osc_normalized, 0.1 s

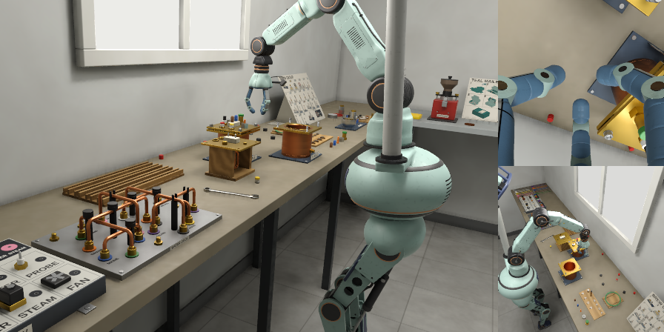R 510 -99 1024, -1 0 -100, 0 100 0, 34, tips 0 -25 146, 22 13 146, -22 12 146. Base. Camera -296 1501 1306, 45 -85 -28, -88 -48 5

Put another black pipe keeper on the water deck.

[0.031, -0.132, -0.051, 0.000, 0.000, 0.000, 0.51, 0.000, 0.000, 0.000, 0.000, 0.000, 0.000, 0.000, 0.000, 0.000, 0.000, 0.000, 0.000]
